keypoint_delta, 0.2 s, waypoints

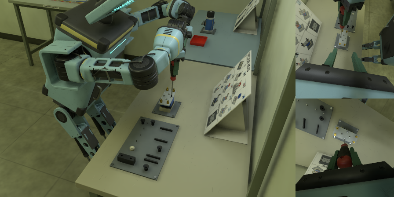R 129 627 1135, 1 100 2, -30 -2 96, 33. L 156 593 1300, -23 75 -62, -94 0 35, 46. Base. Camera 856, 0 57 82, 100 -1 0

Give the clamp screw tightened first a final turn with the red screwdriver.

R501504499488499531510501471 L500500500 B500500500
